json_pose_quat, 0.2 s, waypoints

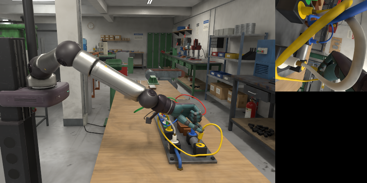R 814 -273 123, 69 -49 -53, 60 80 5, 0, tips 15 35 125, 16 53 126, 6 44 67, -10 42 60, -21 41 54. Base. Camera 604 -1061 450, -4 97 -22, 100 5 1
{"arm": {"position": [0.814, -0.273, 0.123], "rotation": [0.467, 0.289, 0.825, -0.133], "gripper": 0.000, "thumb": [0.015, 0.035, 0.125], "index": [0.016, 0.053, 0.126], "middle": [0.006, 0.044, 0.067], "ring": [-0.010, 0.042, 0.060], "little": [-0.021, 0.041, 0.054]}, "base": [0.000, 0.000, 0.000]}

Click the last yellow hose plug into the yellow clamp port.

{"arm": {"position": [0.814, -0.269, 0.120], "rotation": [0.491, 0.286, 0.812, -0.131], "thumb": [0.015, 0.045, 0.123], "index": [0.018, 0.044, 0.124], "little": [-0.021, 0.041, 0.053]}}
